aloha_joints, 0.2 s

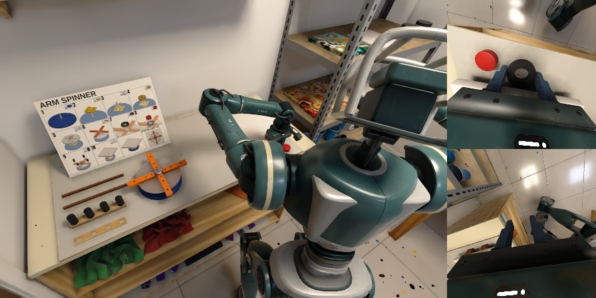R joints 95 61 -77 116 -79 105 125, 390 -257 189, -1 0 -100, -92 -38 1, 34. L joints 95 27 -106 107 -89 76 -71, 408 69 39, 0 0 -100, -49 87 0, 57. Torso joints 343. Base. Camera -327 345 771, 70 -4 -71, -1 -100 5
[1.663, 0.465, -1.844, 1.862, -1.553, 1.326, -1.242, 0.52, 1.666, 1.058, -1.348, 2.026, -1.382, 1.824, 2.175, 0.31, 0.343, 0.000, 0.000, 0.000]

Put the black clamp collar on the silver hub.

[1.706, 0.472, -1.810, 1.909, -1.511, 1.366, -1.211, 0.45, 1.666, 1.058, -1.348, 2.027, -1.382, 1.824, 2.176, 0.31, 0.343, 0.000, 0.000, 0.000]
